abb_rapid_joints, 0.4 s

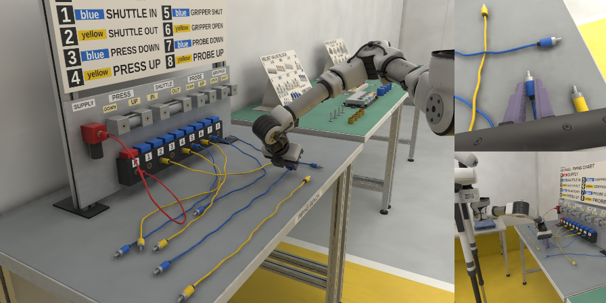R joints 56 101 -115 113 -112 102 151, 674 -196 32, -3 -71 -71, -100 5 0, 14. Torso joints 681. Base. Camera 231 880 488, 50 -80 -33, -85 -53 -3
MoveAbsJ [56.0,101.1,-115.4,113.1,-112.4,101.5,150.6], vmax, fine, tool0;
g_MoveTo 13.5;
Set_torso [680.8];
Set_base [0.0,0.0,0.0];

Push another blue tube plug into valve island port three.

MoveAbsJ [57.1,106.7,-111.8,115.8,-114.8,96.6,138.7], vmax, fine, tool0;
g_MoveTo 0.4;
Set_base [0.2,0.0,0.0];
